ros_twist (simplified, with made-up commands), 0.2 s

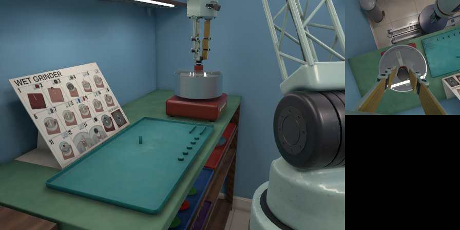R 470 -705 285, 1 0 -100, 42 91 1, 48. Base. Camera 119 536 408, 35 -88 -31, -93 -37 0

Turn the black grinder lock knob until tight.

twist: {linear: {x: 0.073, y: -0.003, z: 0.003}, angular: {x: 0.00, y: 0.00, z: 0.00}}
gripper: {position: 0.047}
cmd_vel: {linear: {x: 0.000, y: 0.000}, angular: {z: 0.00}}
